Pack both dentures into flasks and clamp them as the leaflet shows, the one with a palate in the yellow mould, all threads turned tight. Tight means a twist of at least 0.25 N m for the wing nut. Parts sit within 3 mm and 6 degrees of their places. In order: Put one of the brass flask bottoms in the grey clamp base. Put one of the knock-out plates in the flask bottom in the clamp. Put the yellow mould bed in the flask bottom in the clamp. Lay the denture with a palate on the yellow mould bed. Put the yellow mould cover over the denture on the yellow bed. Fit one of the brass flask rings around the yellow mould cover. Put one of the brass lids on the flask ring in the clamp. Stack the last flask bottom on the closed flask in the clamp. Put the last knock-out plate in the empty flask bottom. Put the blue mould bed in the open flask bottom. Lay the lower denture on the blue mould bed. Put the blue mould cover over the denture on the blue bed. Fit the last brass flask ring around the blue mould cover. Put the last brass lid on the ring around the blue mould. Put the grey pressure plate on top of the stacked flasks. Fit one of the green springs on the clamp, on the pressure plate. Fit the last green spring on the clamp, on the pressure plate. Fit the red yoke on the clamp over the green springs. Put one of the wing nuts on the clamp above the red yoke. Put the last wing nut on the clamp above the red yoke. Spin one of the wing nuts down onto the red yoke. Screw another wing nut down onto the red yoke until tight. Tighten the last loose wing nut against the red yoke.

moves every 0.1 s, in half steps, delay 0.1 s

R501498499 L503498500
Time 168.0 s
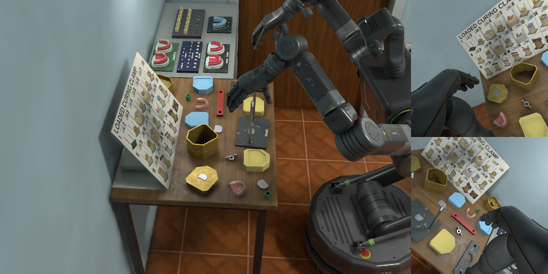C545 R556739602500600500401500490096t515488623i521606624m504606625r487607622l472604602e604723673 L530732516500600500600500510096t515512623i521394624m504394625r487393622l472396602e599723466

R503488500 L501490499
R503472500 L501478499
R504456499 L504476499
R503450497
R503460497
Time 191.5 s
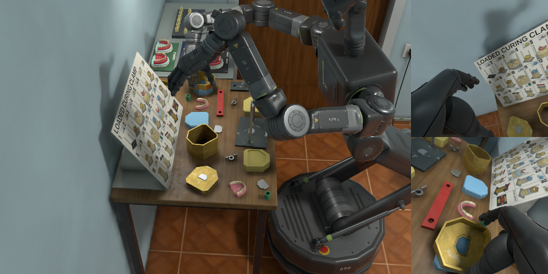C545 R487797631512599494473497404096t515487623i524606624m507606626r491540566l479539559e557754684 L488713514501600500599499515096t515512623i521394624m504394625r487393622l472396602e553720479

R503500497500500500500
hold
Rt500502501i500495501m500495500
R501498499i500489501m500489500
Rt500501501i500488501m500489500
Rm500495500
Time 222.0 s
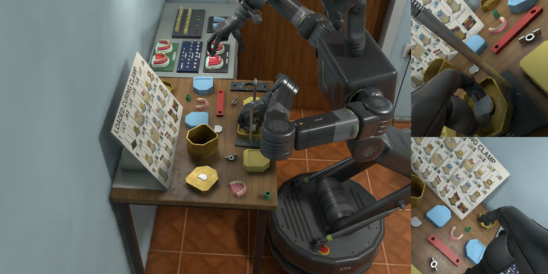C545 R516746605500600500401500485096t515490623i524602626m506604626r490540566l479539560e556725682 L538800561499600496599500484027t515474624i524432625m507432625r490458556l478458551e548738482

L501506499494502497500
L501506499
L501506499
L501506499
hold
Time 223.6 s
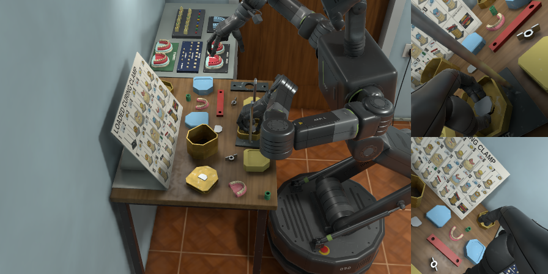C545 R516746605500600500401500485096t515490623i524602626m506604626r490540566l479539560e556725682 L538801561500600493599498483029t515476625i524432625m506432625r490457556l478458551e548739483

L504498499t500502500i500496500m500497500
Li500495500
hold
Li500497500
hold
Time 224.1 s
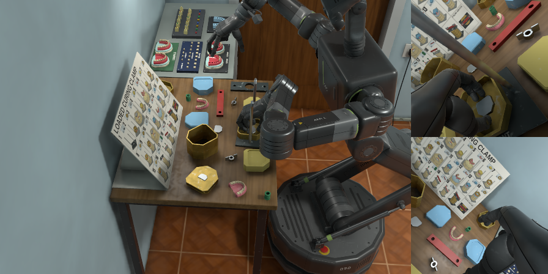C545 R516746605500600500401500485096t515490623i524602626m506604626r490540566l479539560e556725682 L538801561501600493599498483035t515477625i524427625m506429625r490457556l478458551e548739483

hold
hold
L501464499
L501426499t500503500i500498501m500496500r500501501l500500501
L500390497t500509500i500493500m500491500r500502503l501502503
L501376496500502500500t500514500i500488500m500486500r500501503l501503504e519424490
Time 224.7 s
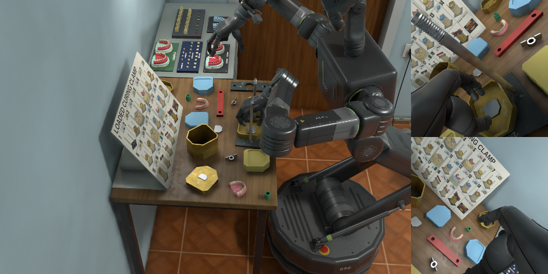C545 R516746605500600500401500485096t515490623i524602626m506604626r490540566l479539560e556725682 L538789561500600493599498483041t515481625i524424626m506425625r490458557l478458552e549732482

L503366494500504500500t500517500i500485500m500484501r500502506l500501503
L502364493500506500500t500518500i500483500m500483500r500500504l500501502
L503366489500512500500t500517500i500487500m500484500r500501503l500500502
L500374480501520501500i500491500r500500502
L499400459504542501500i500495500r500500502l500500502
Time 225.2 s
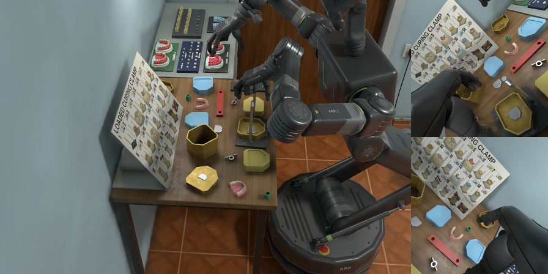C545 R516746606500600500401500485096t515490623i524602626m506604626r490540566l479539560e556725682 L538756559499600494597499475091t515507625i524401626m506400625r490460563l478460556e556715477

L497432439507564499500r500500502
L494456428507578499500r500500502l500500502
L494468428506580497500
L495472429506580497500l501500501e543558433
L494472431506580497500l501500501
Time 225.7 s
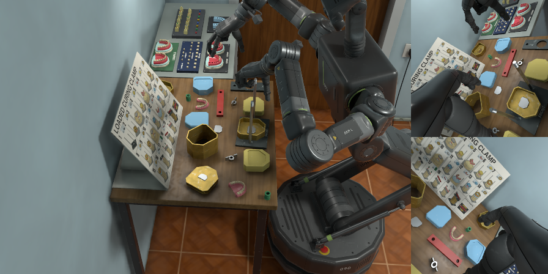C545 R516746605500600500401500485096t515490623i524602626m506604626r490540566l479539560e556725682 L536744543500600500564500423094t515507624i524399626m506399625r490459566l478460559e567728455

L494474431506580497500
L494484431504580496500
L494522439501570496500
L496568453500556497500
L499606470500536497500
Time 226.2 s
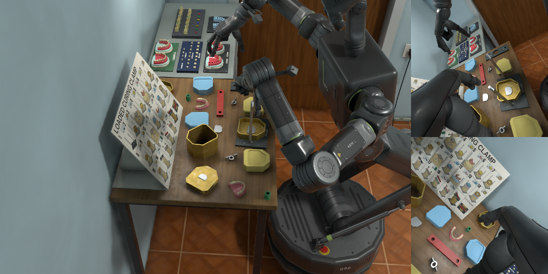C545 R516746605500600500401500485096t515490623i524602626m506604626r490540566l479539560e556725682 L534747528504600503508503400094t515508624i524399626m506399625r490459566l479460559e570741450

L500624483499520499500e521566482
L502630490499512499500e527562482
L502630493500508500500e527560485
L502632493500506500500e528562489
L501626496500504500500e526558492
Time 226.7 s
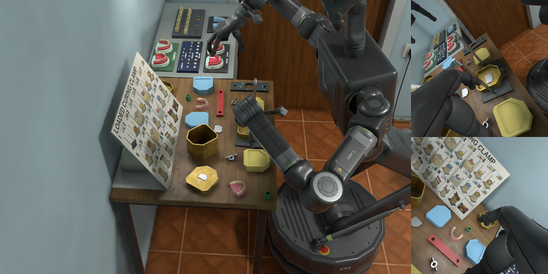C545 R516746605500600500401500485096t515490623i524602626m506604626r490540566l479539560e556725682 L534780525506600502496503400094t515508624i524399626m506399625r490459566l479460559e576757446

L500600497e520544497
L501576499499502501500
L501538499
hold
hold
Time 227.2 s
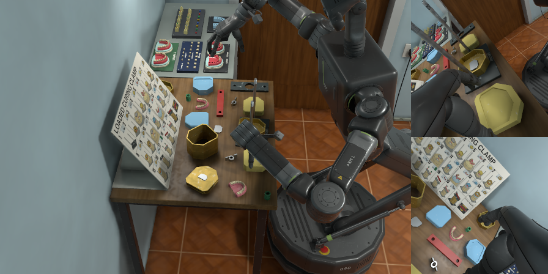C545 R516746605500600500401500485096t515490623i524602626m506604626r490540566l479539560e556725682 L534796524505600502494502400094t515508624i524399626m506399625r490459566l479460559e579764446

hold
hold
hold
L501498501
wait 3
L503522503
L503542503503500500500t500498500i500502500m500503500
L504536501t500492500i500507500m500508500
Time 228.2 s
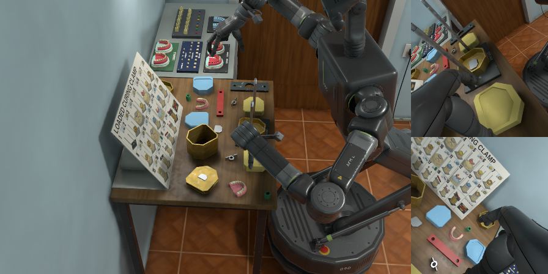C545 R516746605500600500401500485096t515490623i524602626m506604626r490540566l479539560e556725682 L534800525505600502494503400093t515507624i524399626m506399625r490459566l479460559e580766446

Lt500489500i500511500m500512500
L503500500t500492500i500510499m500512500
Lt500504500i500508499m500501500
Lt501486501i500502501m500505500r500500499l500500499
Lt501468500i499507502m500511499r500500497l500500497
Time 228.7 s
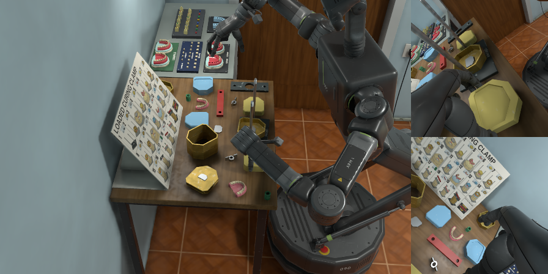C545 R516746605500600500401500485096t515490623i524602626m506604626r490540566l479539560e556725682 L534802525505600503494503400079t515504624i524410625m506409625r490459566l479460559e581767446

Lt502455496i499513501m500517498
Lt502460496i499517500m500519497r500500497
Li499518500m500521497r500500497l501499498
Ll501499498
Lr500500497l501499498
Ll500500498
Lr500499497l500500498
L500496500
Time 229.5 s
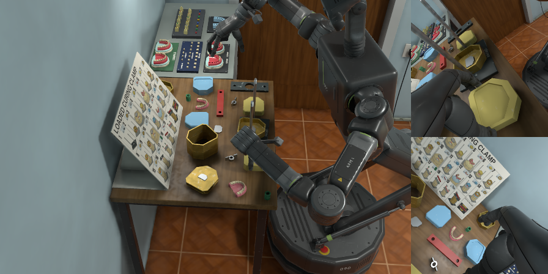C545 R516746605500600500401500485096t515490623i524602626m506604626r490540566l479539560e556725682 L534802525505600503494503400076t515498625i524408626m506408625r491459559l479459554e581767446

L500492500r499499498l500499498
L500482500
L503468500
L503446500r500499499
L503420500
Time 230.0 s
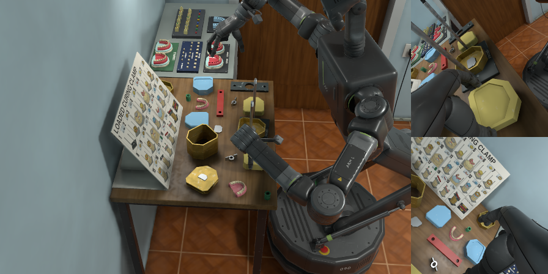C545 R516746605500600500401500485096t515490623i524602626m506604626r490540566l479539560e556725682 L534798525505600503494503400076t515498625i524408626m506408625r490458557l478458551e580765446

L501398501e477454503
L501382504e472446508
L500372508e467442512
L501368510e463440519
L503370511e463438522
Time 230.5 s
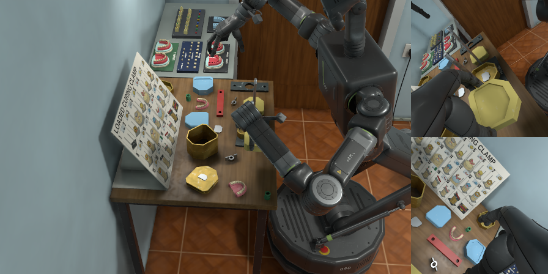C545 R516746605500600500401500485096t515490623i524602626m506604626r490540566l479539560e556725682 L534772526505600503494503400076t515498625i524408626m506408625r490458556l478458551e573752448

L503370511e464436526
L501372518500502500500e463432533
L501372527e461428543
L499388551499504499500e455430557
L499414582500506497500e450440571
